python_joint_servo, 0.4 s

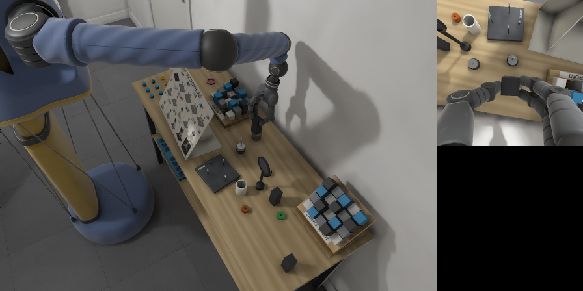R joints 97 36 -125 75 -76 19 24, 808 -412 192, -26 -6 -96, -22 98 0, 30, tips 0 -27 176, 15 26 178, -15 26 178. Torso joints 892. Base. Camera 245 -1257 1296, 24 56 -79, 92 -40 0
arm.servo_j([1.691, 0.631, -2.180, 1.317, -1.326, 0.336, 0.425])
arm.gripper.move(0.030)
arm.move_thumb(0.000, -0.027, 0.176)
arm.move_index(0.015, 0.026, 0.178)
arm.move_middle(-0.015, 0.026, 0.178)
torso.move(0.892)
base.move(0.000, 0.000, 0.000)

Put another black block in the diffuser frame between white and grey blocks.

arm.servo_j([1.692, 0.585, -2.123, 1.432, -1.325, 0.330, 0.626])
arm.gripper.move(0.015)
arm.move_thumb(0.000, -0.003, 0.167)
arm.move_index(0.015, 0.007, 0.172)
arm.move_middle(-0.015, 0.008, 0.172)
torso.move(0.887)
